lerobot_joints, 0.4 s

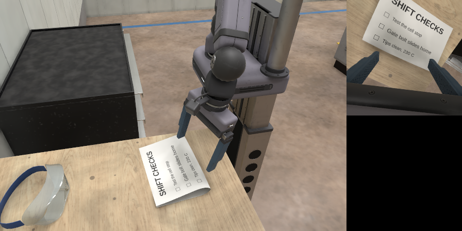R joints -68 25 110 -15 47 54, 252 341 57, 17 -10 -98, 41 -90 16, 119. Torso joints 846. Camera 423 841 594, -16 -76 -62, -98 21 0
{"j1.pos": -68.5, "j2.pos": 25.1, "j3.pos": 110.2, "j4.pos": -15.5, "j5.pos": 47.5, "j6.pos": 54.4, "grip.pos": 93, "t1.pos": 846.3}

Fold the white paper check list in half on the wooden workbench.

{"j1.pos": -62.5, "j2.pos": 24.2, "j3.pos": 109.6, "j4.pos": -4.1, "j5.pos": 47.0, "j6.pos": 54.8, "grip.pos": 100, "t1.pos": 846.2}
